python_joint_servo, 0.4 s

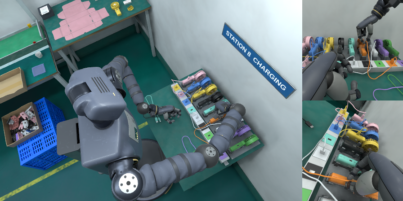R joints 72 -3 -96 35 112 -59 -62, 588 64 106, -6 -14 -99, -3 99 -14, 0, tips 16 33 125, 19 47 122, 6 45 63, -10 43 56, -22 42 51. L joints 11 54 -80 128 -48 -60 142, 345 105 109, 39 -60 -70, -91 -39 -18, 11, tips 17 -28 107, 18 -66 108, 7 -44 74, -10 -40 66, -21 -39 60. Torso joints 815. Base. Camera 234 -307 1224, -1 47 -88, 96 -25 -14
right.servo_j([1.249, -0.052, -1.674, 0.617, 1.954, -1.032, -1.088])
right.gripper.move(0.000)
right.move_thumb(0.016, 0.033, 0.125)
right.move_index(0.019, 0.047, 0.122)
right.move_middle(0.006, 0.045, 0.063)
right.move_ring(-0.010, 0.043, 0.056)
right.move_little(-0.022, 0.042, 0.051)
left.servo_j([0.183, 0.946, -1.405, 2.234, -0.838, -1.052, 2.484])
left.gripper.move(0.011)
left.move_thumb(0.017, -0.028, 0.107)
left.move_index(0.018, -0.066, 0.108)
left.move_middle(0.007, -0.044, 0.074)
left.move_ring(-0.010, -0.040, 0.066)
left.move_little(-0.021, -0.039, 0.060)
torso.move(0.815)
base.move(0.000, 0.000, 0.000)

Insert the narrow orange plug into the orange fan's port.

right.servo_j([1.257, -0.132, -1.693, 0.501, 1.936, -1.096, -1.109])
right.move_thumb(0.018, 0.043, 0.123)
right.move_index(0.020, 0.036, 0.116)
right.move_little(-0.021, 0.042, 0.051)
left.servo_j([0.184, 0.944, -1.405, 2.234, -0.835, -1.053, 2.481])
left.move_index(0.018, -0.065, 0.108)
left.move_ring(-0.010, -0.040, 0.065)
